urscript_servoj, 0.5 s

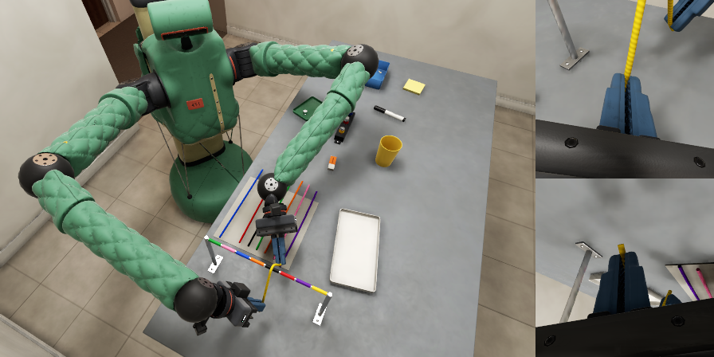R joints -65 143 61 71 144 -59 89, 991 -211 878, 17 60 -78, -91 -20 -36, 3. L joints 116 22 -116 102 -148 45 80, 917 -100 876, 85 -37 -37, -48 -84 -26, 3. Torso joints 357. Camera 1195 -302 1728, -51 30 -81, 50 87 0
servoj([-1.1273, 2.5035, 1.0617, 1.2404, 2.5169, -1.0308, 1.5579]) # right
rq_move(248) # right
servoj([2.0174, 0.3880, -2.0273, 1.7829, -2.5906, 0.7778, 1.3955]) # left
rq_move(248) # left
set_torso([0.357])

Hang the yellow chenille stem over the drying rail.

servoj([-1.1253, 2.5035, 1.0607, 1.2449, 2.5160, -1.0280, 1.5617]) # right
rq_move(255) # right
servoj([2.0195, 0.3917, -2.0264, 1.7871, -2.5892, 0.7785, 1.3936]) # left
rq_move(255) # left
